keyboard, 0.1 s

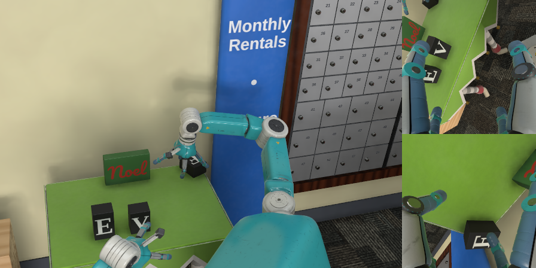R -27 1055 1479, -13 98 15, -9 -16 98, 82, tips 0 -48 123, 96 0 109, 0 48 123, -93 0 112. L -118 998 993, 17 67 72, 97 0 -23, 126, tips 0 73 123, 73 0 123, 0 -73 123, -73 0 123. Camera 1769, 2 53 85, 100 -4 0

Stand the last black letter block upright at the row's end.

R> d10 f2 w18 k1 e8 j2
